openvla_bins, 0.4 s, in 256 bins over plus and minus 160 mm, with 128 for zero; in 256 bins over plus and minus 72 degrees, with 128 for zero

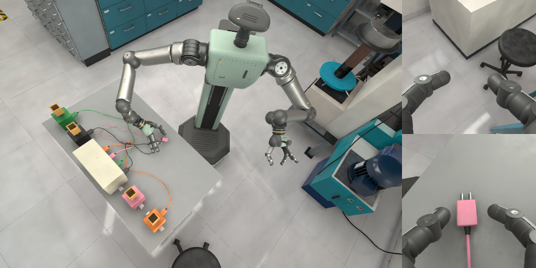R -238 22 1292, 66 50 56, -21 84 -50, 39, tips 0 -29 145, 23 103 129, 0 28 147, -23 103 129. L 391 146 1080, -1 99 13, -99 2 -17, 39, tips 0 29 145, 23 -98 133, 0 -27 146, -23 -102 129. Base. Camera 1220, 14 -45 -88

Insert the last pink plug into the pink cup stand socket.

127 133 138 128 127 127 50 128 134 126 128 126 131 128 119 126 128 126 130 128 128 128 128 128 128 80 128 128 128 128 128 128 128 128 128 128 128 128 128 128 128
